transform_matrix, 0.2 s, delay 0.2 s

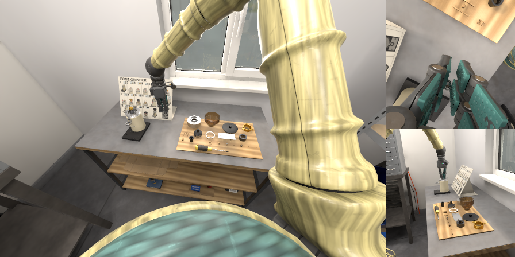R 765 -15 225, 0 0 -100, -98 19 0, 11. Camera 129 -21 665, 69 -18 -70, -26 -97 0
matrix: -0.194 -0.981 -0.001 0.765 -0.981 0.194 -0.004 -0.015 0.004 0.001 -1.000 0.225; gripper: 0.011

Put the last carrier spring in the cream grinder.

matrix: -0.234 -0.972 0.005 0.811 -0.972 0.234 -0.002 0.078 0.001 -0.006 -1.000 0.238; gripper: 0.009
